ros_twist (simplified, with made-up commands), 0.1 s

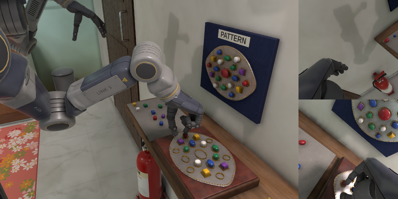R 481 -169 57, -8 0 -100, 100 0 -8, 9, tips 15 29 125, 15 63 125, 6 44 74, -10 40 66, -21 39 59. L 333 341 232, 0 0 -100, -100 0 0, 96, tips 15 12 123, 21 -106 124, 4 -106 125, -13 -107 122, -28 -104 102. Base. Camera 227 -611 424, 31 83 -47, 93 -37 -4

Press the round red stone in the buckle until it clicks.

right_twist: {linear: {x: 0.003, y: -0.001, z: -0.041}, angular: {x: 0.00, y: 0.00, z: 0.00}}
right_gripper: {position: 0.010}
right_thumb: {thumb_x: 0.000, thumb_y: 0.000, thumb_z: 0.000}
right_index: {index_x: 0.000, index_y: 0.000, index_z: 0.000}
right_middle: {middle_x: 0.000, middle_y: 0.000, middle_z: 0.000}
right_ring: {ring_x: 0.000, ring_y: 0.000, ring_z: 0.000}
right_little: {little_x: 0.000, little_y: 0.000, little_z: 0.000}
left_twist: {linear: {x: 0.000, y: 0.000, z: 0.000}, angular: {x: 0.00, y: 0.00, z: 0.00}}
left_gripper: {position: 0.096}
left_thumb: {thumb_x: 0.000, thumb_y: 0.000, thumb_z: 0.000}
left_index: {index_x: 0.000, index_y: 0.000, index_z: 0.000}
left_middle: {middle_x: 0.000, middle_y: 0.000, middle_z: 0.000}
left_ring: {ring_x: 0.000, ring_y: 0.000, ring_z: 0.000}
left_little: {little_x: 0.000, little_y: 0.000, little_z: 0.000}
cmd_vel: {linear: {x: 0.000, y: 0.000}, angular: {z: 0.00}}
